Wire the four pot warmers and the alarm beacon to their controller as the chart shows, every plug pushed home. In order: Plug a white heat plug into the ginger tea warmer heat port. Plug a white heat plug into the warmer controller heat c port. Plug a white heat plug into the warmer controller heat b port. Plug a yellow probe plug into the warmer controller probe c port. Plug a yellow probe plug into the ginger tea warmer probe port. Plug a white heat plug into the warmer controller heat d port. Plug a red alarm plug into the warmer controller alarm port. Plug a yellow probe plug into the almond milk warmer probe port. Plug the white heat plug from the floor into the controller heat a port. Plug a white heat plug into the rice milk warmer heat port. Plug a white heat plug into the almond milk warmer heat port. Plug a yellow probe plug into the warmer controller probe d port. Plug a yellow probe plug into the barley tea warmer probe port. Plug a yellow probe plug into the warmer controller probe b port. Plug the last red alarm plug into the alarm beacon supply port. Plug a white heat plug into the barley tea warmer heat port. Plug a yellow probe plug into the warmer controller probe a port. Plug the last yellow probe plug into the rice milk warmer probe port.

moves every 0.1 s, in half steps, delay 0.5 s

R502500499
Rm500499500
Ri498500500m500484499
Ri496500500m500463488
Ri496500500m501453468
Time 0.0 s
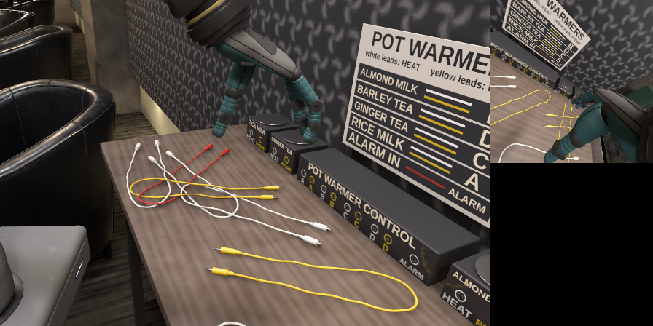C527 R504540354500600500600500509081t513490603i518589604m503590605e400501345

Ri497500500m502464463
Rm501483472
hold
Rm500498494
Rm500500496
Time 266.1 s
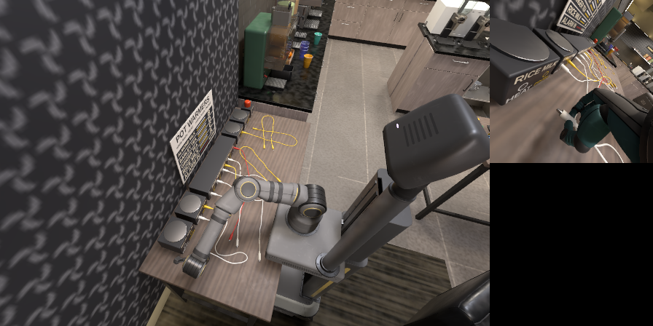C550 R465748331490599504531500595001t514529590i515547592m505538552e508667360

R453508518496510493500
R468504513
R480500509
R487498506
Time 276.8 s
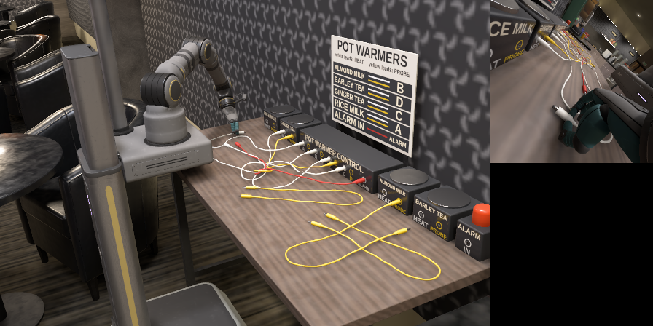C524 R478676720511599491511490401002t515527589i515548591m505537559e451584689

R501494498t501510496i502490495m500501498
R501488498t502515492i503485490
R501474498t502516492i503484490
R503460499t502516491m500500499
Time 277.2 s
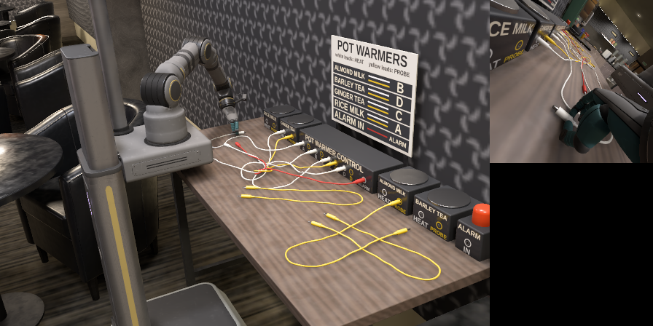C524 R478676720511599491511490401001t514528590i515548592m505537556e451584689

R507446499502492501500
R516438503506478501500
R526448505510466502500
R538472508512460503500
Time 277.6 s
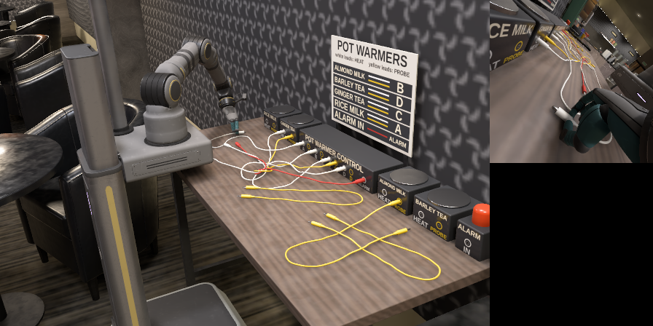C524 R478674719511599491511490401001t515529590i516547592m505538554e451582689

R538498508512462503500
R530512507510472502500
R516514503505482502500
hold
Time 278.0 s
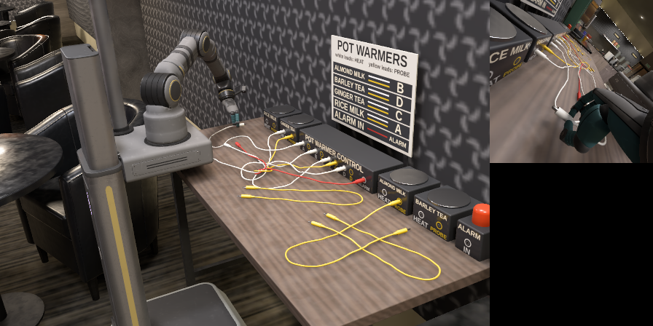C524 R480664720511599496522494403001t514529590i516547592m505537553e450573686

R503502499
hold
hold
R514506504501502498500
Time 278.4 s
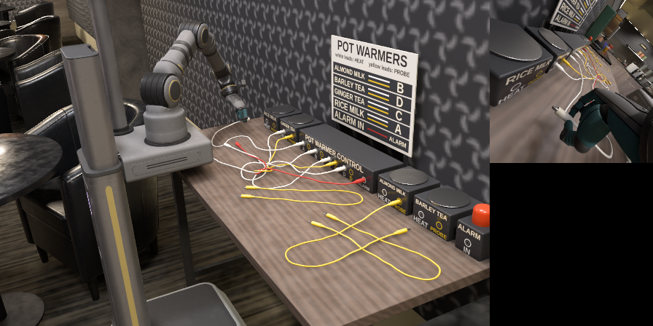C524 R486664722509599504541500409001t514529590i516547592m505537553e451570683

R528512511501504498500
R546518519501508498500
R554520522501512498500
R554516522503510499500
R545510518502506501500
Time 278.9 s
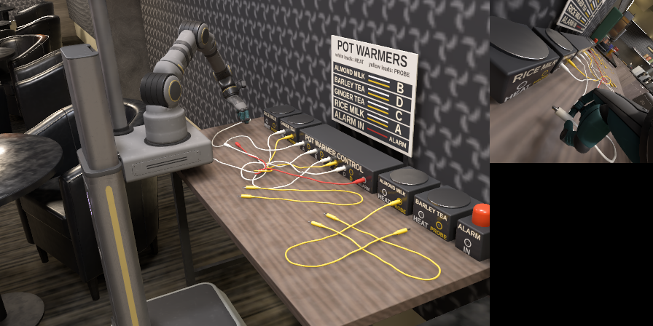C524 R486665722509599504542500409001t514529590i516547592m505537553e451571684

R532502512
R521500507
R513498506501500498500
R509500504
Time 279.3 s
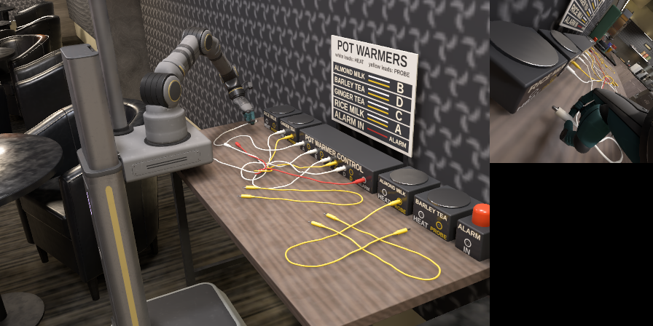C524 R494668726510599504537500407001t514529590i516547592m505537553e454580687

R507500503
hold
R505498502t504516491i503484489
hold
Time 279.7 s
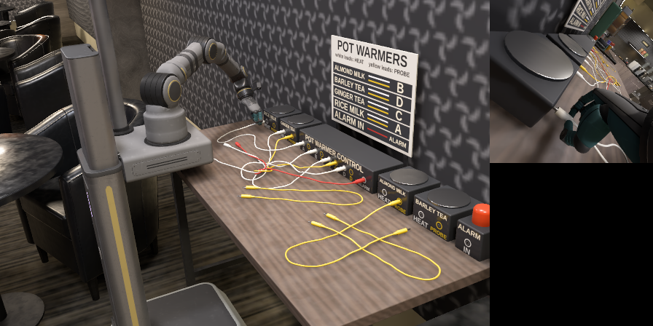C524 R500669729510599504535500406001t514529590i516547592m505537553e456585687

hold
R504498500
hold
hold
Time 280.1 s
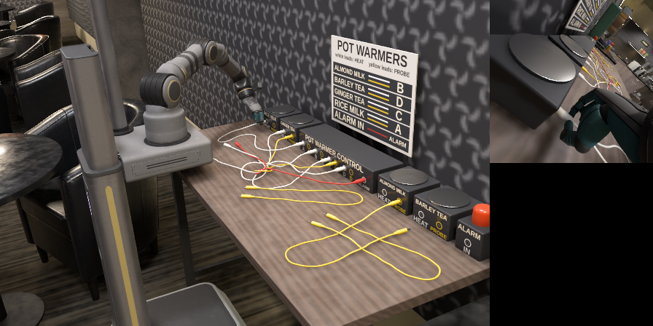C524 R500669729511599504535500406001t514529590i516547592m505537553e456586688

R510498502
R515498507
R518498508
R518498508
R520498509
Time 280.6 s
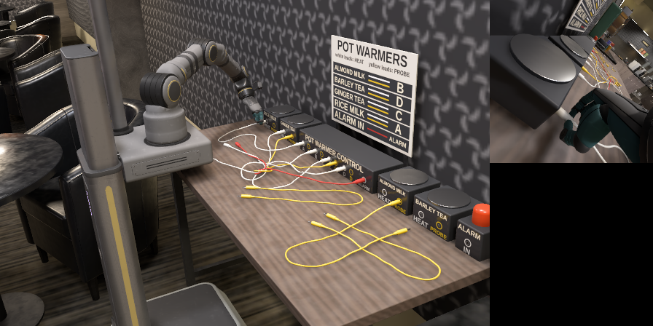C524 R500669729511599504535500406001t515529590i515547592m505537553e456586688

R522498510t503516491
hold
hold
hold
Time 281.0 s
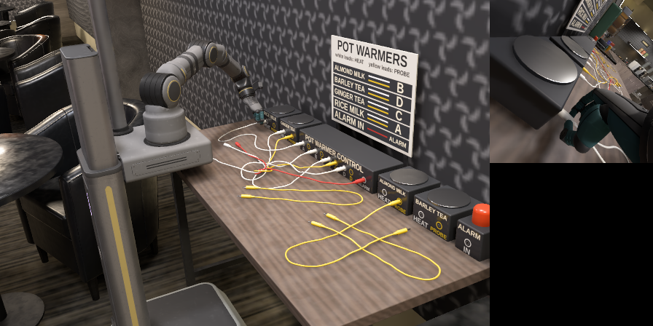C524 R501669730510599504535500406001t514529590i515547592m505537553e456588688

hold
R511498505
R507498503
R506498505
